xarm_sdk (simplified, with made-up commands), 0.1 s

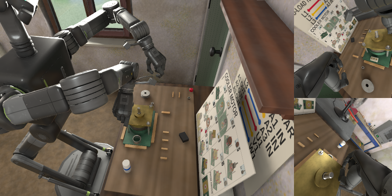R 364 -45 103, -12 -1 -99, 4 -100 0, 2, tips 18 34 107, 18 58 109, 7 45 62, -10 43 56, -22 42 51. L 455 207 164, 0 0 -100, -82 57 0, 9, tips 17 -30 106, 18 -64 108, 6 -43 74, -10 -40 66, -22 -39 60. Base. Camera 546 -530 744, -13 70 -70, 99 15 -3
right.set_servo_cartesian([363.6, -44.6, 103.1, 179.8, 6.8, 2.1])
right.set_gripper_position(20)
right.move_thumb(17.6, 34.1, 106.6)
right.move_index(18.3, 57.8, 108.5)
right.move_middle(6.5, 45.0, 62.5)
right.move_ring(-10.0, 43.1, 55.5)
right.move_little(-21.7, 41.6, 50.8)
left.set_servo_cartesian([455.1, 206.8, 164.3, -180.0, -0.1, -124.8])
left.set_gripper_position(79)
left.move_thumb(17.4, -29.8, 106.1)
left.move_index(18.0, -64.3, 107.8)
left.move_middle(6.4, -43.2, 74.4)
left.move_ring(-9.8, -40.2, 66.0)
left.move_little(-21.5, -38.9, 59.8)
base.move(0.0, 0.0, 0.0)

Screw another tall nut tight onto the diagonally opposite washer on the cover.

right.set_servo_cartesian([361.8, -45.4, 102.1, 179.8, 7.0, 2.3])
right.set_gripper_position(39)
right.move_thumb(17.6, 32.1, 106.6)
right.move_index(18.3, 59.8, 108.5)
right.move_middle(6.6, 44.8, 63.1)
right.move_ring(-10.3, 42.5, 55.6)
right.move_little(-21.0, 40.9, 51.7)
left.set_servo_cartesian([454.9, 206.6, 164.3, -180.0, -0.1, -124.8])
left.set_gripper_position(81)
left.move_thumb(17.3, -29.7, 106.2)
left.move_index(17.9, -64.8, 108.5)
left.move_middle(6.4, -43.3, 73.8)
left.move_ring(-9.9, -40.1, 66.0)
left.move_little(-20.7, -38.7, 59.4)
base.move(-0.1, 0.0, 0.0)
